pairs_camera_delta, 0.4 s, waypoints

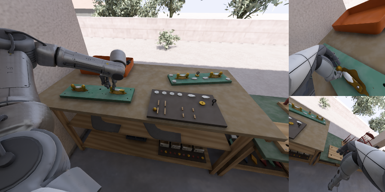R 613 125 206, 0 78 63, 49 -54 68, 104, tips 9 -10 133, 25 112 135, 7 113 135, -11 113 131. L -214 -59 737, 0 78 63, 86 32 -39, 22, tips 15 -31 134, 25 -70 136, 7 -70 135, -11 -43 71. Base. Head 29 39. Camera 482, 0 -78 -63

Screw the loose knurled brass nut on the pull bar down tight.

R: position x=+0 y=+0 z=+0 | L: position x=+0 y=+0 z=+0 rotation rx=-0.1 ry=+0.0 rz=+0.2 grip=-11 thumb thumb_x=+1 thumb_y=-6 thumb_z=+0 index index_x=+0 index_y=+6 index_z=+0 middle middle_x=+0 middle_y=+5 middle_z=+0 ring ring_x=+0 ring_y=+0 ring_z=+0 | head pan=-0.1 tilt=+0.0
